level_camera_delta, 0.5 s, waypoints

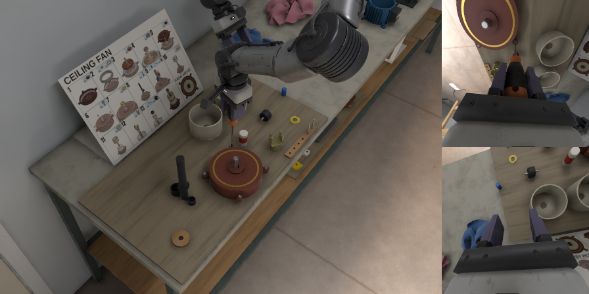R 61 926 1172, 48 75 -46, -68 0 -73, 50. L 31 900 863, 0 100 0, -60 0 80, 33. Base. Camera 1105, 0 78 63, 100 0 0

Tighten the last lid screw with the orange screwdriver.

R500500500 L500500499500375500467
